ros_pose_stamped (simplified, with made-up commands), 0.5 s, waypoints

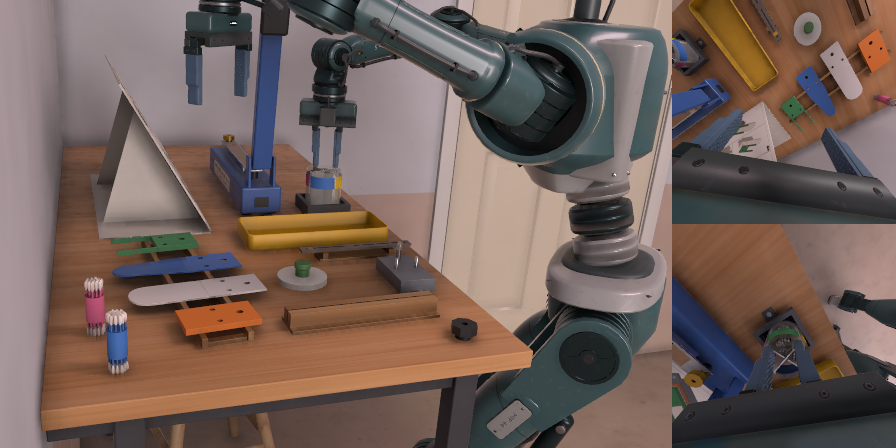R 490 -48 101, -1 0 -100, -90 -43 1, 28. L 519 279 266, 0 0 -100, 0 100 0, 110. Base. Camera -140 1199 438, 41 -85 -32, -89 -45 6
right_pose: {position: {x: 0.4899, y: -0.0476, z: 0.1007}, orientation: {x: 0.846, y: -0.533, z: -0.002, w: 0.003}}
right_gripper: {position: 0.0283}
left_pose: {position: {x: 0.5190, y: 0.2791, z: 0.2664}, orientation: {x: 0.000, y: 1.000, z: 0.000, w: 0.000}}
left_gripper: {position: 0.1100}
base: {forward: 0.0000, left: 0.0000, turn_left: 0.000}

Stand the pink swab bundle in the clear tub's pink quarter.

right_pose: {position: {x: 0.4995, y: -0.0746, z: 0.1499}, orientation: {x: 0.835, y: -0.550, z: 0.000, w: 0.005}}
left_pose: {position: {x: 0.4990, y: 0.3339, z: 0.2517}, orientation: {x: -0.058, y: 0.998, z: 0.002, w: 0.009}}
left_gripper: {position: 0.0568}
base: {forward: -0.0001, left: 0.0000, turn_left: 0.000}
